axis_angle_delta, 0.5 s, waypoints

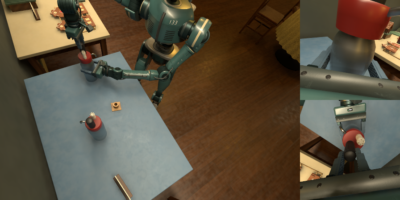R 466 -306 1146, 0 0 -100, 94 35 0, 28. L 479 -305 984, 25 -96 -8, -97 -25 0, 79. Base. Camera 879 255 1768, -47 -11 -88, -49 86 15

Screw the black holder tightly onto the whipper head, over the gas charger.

right position: 0.0 -0.1 0.0; rotation: 0.00 0.00 -1.00 30.5; gripper: 1.8
left position: 0.0 0.0 0.0; rotation: 0.43 -0.75 0.49 0.3; gripper: 6.8
base: 0.0 0.0 0.0
